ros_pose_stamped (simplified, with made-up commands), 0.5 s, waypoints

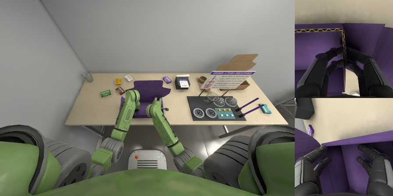R 505 -88 56, 60 -20 -77, -76 15 -63, 76, tips 19 -49 147, 18 43 147, -18 43 147, -18 -43 147. L 480 109 31, 16 6 -98, 2 100 7, 0, tips 19 7 146, 18 -5 146, -18 -5 144, -18 7 146. Base. Head 0 57. Camera 96 1 788, 55 0 -84, 0 -100 0
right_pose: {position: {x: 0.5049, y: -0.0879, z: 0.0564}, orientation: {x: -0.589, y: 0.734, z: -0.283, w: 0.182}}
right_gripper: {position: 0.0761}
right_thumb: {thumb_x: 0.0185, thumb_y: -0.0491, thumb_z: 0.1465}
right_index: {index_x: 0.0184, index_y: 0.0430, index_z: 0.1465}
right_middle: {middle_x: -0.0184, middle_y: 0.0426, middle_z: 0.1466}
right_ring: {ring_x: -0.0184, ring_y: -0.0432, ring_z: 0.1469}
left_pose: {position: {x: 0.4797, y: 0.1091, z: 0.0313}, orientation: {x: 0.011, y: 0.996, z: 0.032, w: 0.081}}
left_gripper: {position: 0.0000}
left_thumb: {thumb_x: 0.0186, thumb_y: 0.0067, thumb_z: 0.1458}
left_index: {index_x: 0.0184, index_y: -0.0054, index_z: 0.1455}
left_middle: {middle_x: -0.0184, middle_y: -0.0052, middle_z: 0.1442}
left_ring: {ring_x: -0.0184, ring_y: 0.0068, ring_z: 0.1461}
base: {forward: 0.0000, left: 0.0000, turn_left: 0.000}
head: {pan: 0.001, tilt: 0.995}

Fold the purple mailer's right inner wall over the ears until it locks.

right_pose: {position: {x: 0.4985, y: -0.0992, z: 0.0314}, orientation: {x: -0.667, y: 0.688, z: -0.222, w: 0.177}}
right_gripper: {position: 0.0585}
right_thumb: {thumb_x: 0.0181, thumb_y: -0.0152, thumb_z: 0.1424}
right_index: {index_x: 0.0184, index_y: 0.0425, index_z: 0.1460}
right_middle: {middle_x: -0.0184, middle_y: 0.0425, middle_z: 0.1466}
right_ring: {ring_x: -0.0184, ring_y: -0.0428, ring_z: 0.1469}
left_pose: {position: {x: 0.4796, y: 0.1111, z: 0.0290}, orientation: {x: 0.011, y: 0.996, z: 0.033, w: 0.078}}
left_thumb: {thumb_x: 0.0177, thumb_y: -0.0203, thumb_z: 0.1288}
left_index: {index_x: 0.0184, index_y: 0.0324, index_z: 0.1179}
left_middle: {middle_x: -0.0184, middle_y: 0.0312, middle_z: 0.1177}
left_ring: {ring_x: -0.0184, ring_y: -0.0328, ring_z: 0.1177}
base: {forward: -0.0001, left: 0.0001, turn_left: 0.001}
